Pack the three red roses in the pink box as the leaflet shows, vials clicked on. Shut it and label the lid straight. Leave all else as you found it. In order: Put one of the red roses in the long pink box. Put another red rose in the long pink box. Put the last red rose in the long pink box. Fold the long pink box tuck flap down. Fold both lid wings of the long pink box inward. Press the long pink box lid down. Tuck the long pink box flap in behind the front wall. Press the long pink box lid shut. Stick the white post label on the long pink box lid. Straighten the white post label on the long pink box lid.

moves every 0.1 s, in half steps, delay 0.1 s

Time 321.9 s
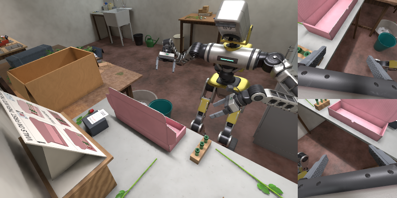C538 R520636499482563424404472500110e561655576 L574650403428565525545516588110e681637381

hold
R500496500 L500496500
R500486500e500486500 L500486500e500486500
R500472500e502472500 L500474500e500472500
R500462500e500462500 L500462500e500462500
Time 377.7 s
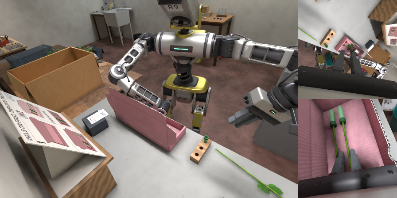C538 R478677419446577534566514573017e455592424 L560598334445580524420441513017e635572375

hold
hold
hold
hold
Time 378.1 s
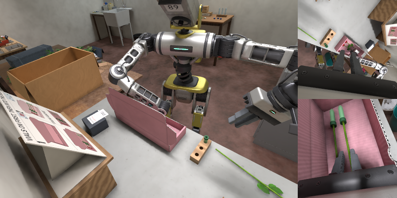C538 R478677419446577534566514573017e455592424 L560598334445580524420441513017e635572375

hold
hold
hold
hold
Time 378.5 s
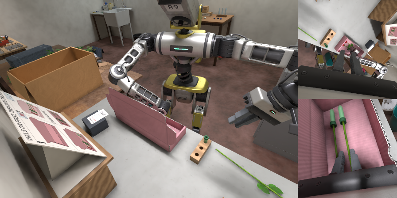C538 R478677419446577534566514573017e455592424 L560598334445580524420441513017e635572375

hold
hold
hold
hold
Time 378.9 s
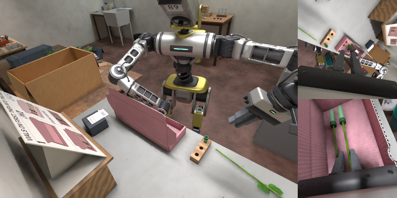C538 R478677419446577534566514573017e455592424 L560598334445580524420441513017e635572375

hold
hold
hold
hold
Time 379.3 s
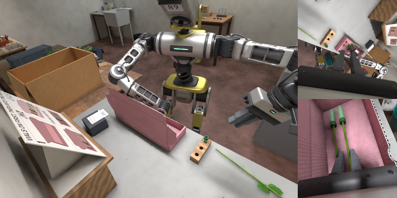C538 R478677419446577534566514573017e455592424 L560598334445580524420441513017e635572375

hold
hold
hold
hold
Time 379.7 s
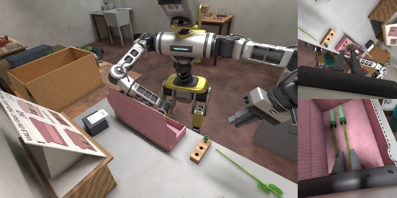C538 R478677419446577534566514573017e455592424 L560598334445580524420441513017e635572375

hold
hold
hold
hold
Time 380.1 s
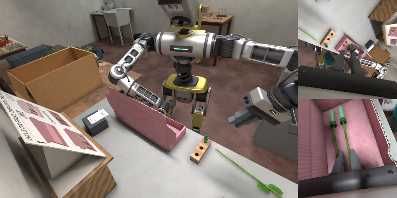C538 R478677419446577534566514573017e455592424 L560598334445580524420441513017e635572375

hold
hold
hold
hold
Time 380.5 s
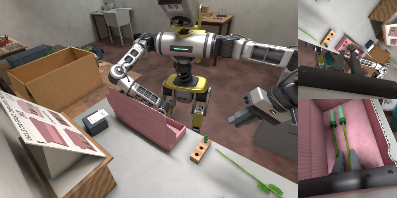C538 R478677419446577534566514573017e455592424 L560598334445580524420441513017e635572375

hold
hold
hold
hold
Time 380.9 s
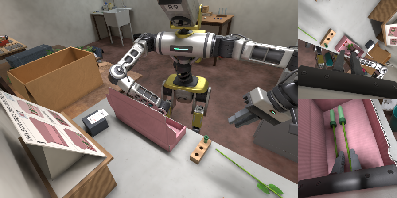C538 R478677419446577534566514573017e455592424 L560598334445580524420441513017e635572375

hold
hold
hold
hold
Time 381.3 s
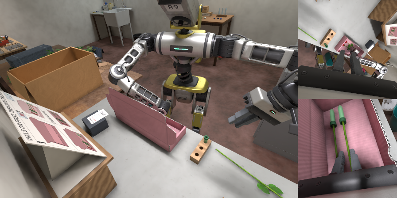C538 R478677419446577534566514573017e455592424 L560598334445580524420441513017e635572375

hold
hold
hold
hold
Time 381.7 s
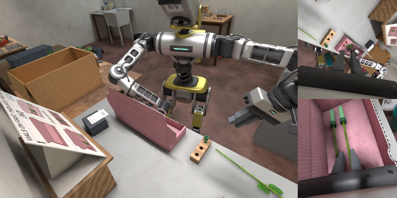C538 R478677419446577534566514573017e455592424 L560598334445580524420441513017e635572375

hold
hold
hold
hold
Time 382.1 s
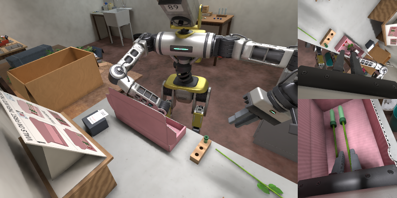C538 R478677419446577534566514573017e455592424 L560598334445580524420441513017e635572375

hold
hold
hold
hold
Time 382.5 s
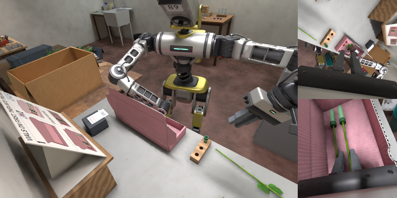C538 R478677419446577534566514573017e455592424 L560598334445580524420441513017e635572375

hold
hold
hold
hold
